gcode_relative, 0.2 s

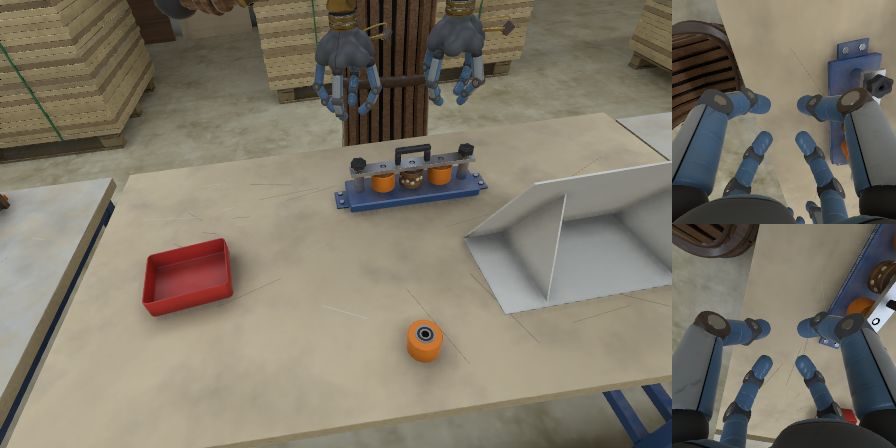R 557 -145 169, 1 0 -100, 96 -29 1, 52, tips 0 -36 178, 36 0 179, 0 36 179, -36 0 179. L 524 104 170, 0 0 -100, 75 67 0, 51, tips 0 35 179, 35 0 179, 0 -36 179, -35 0 179. Base. Camera 1428 -128 612, -72 -6 -69, -1 100 -8

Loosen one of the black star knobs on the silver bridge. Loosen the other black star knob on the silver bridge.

T1 G91 G1 X1.2 Y0.1 Z-0.6 A0.0 B0.0 C0.0 S52.4
T2 G91 G1 X1.2 Y0.1 Z-0.6 A0.0 B0.0 C0.0 S51.5
M100 (base) 25.7 3.4 0.0
